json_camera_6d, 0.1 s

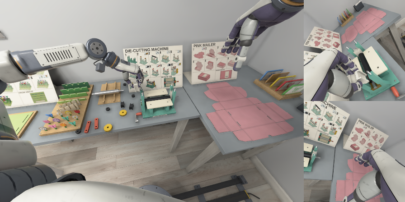R 232 -130 310, 0 69 72, 23 -70 67, 96, tips 15 -12 123, 21 106 124, 4 106 125, -13 107 122, -28 104 102. L -80 -83 541, 16 66 73, -97 24 0, 16, tips 15 -30 124, 21 -60 126, 4 -61 125, -13 -55 122, -28 -57 109. Base. Camera 539, 0 -69 -72
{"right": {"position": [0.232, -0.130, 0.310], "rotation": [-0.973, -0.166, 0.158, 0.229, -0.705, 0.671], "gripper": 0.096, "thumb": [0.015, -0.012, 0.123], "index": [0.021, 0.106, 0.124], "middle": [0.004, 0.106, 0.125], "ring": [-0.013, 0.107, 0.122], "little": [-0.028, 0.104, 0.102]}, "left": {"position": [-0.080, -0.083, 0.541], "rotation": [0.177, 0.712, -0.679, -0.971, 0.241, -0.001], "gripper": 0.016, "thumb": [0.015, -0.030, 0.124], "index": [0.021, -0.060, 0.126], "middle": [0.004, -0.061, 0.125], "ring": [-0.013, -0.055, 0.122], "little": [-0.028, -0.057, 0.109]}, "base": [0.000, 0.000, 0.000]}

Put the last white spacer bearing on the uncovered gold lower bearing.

{"right": {"position": [0.231, -0.130, 0.309], "rotation": [-0.973, -0.166, 0.158, 0.229, -0.705, 0.671], "gripper": 0.096, "thumb": [0.015, -0.012, 0.123], "index": [0.021, 0.106, 0.124], "middle": [0.004, 0.106, 0.125], "ring": [-0.013, 0.107, 0.122], "little": [-0.028, 0.104, 0.102]}, "left": {"position": [-0.064, -0.087, 0.546], "rotation": [0.194, 0.712, -0.675, -0.963, 0.271, 0.008], "gripper": 0.001, "thumb": [0.016, -0.046, 0.119], "index": [0.021, -0.049, 0.122], "middle": [0.004, -0.056, 0.123], "ring": [-0.013, -0.054, 0.122], "little": [-0.028, -0.057, 0.109]}, "base": [0.000, 0.000, 0.000]}
